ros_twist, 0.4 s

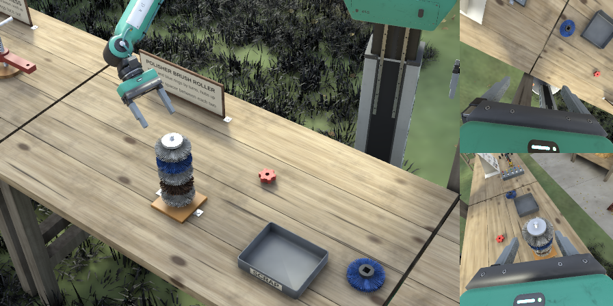R 549 -546 295, 42 67 -61, 85 -53 0, 78. L 475 249 486, 0 0 -100, 0 -100 0, 110. Camera 1862 150 1518, -69 -26 -68, -32 95 -3

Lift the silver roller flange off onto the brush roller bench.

right_twist: {linear: {x: 0.032, y: 0.050, z: -0.035}, angular: {x: 0.00, y: 0.00, z: 0.00}}
right_gripper: {position: 0.078}
left_twist: {linear: {x: 0.000, y: 0.001, z: 0.000}, angular: {x: 0.00, y: 0.00, z: 0.00}}
left_gripper: {position: 0.110}
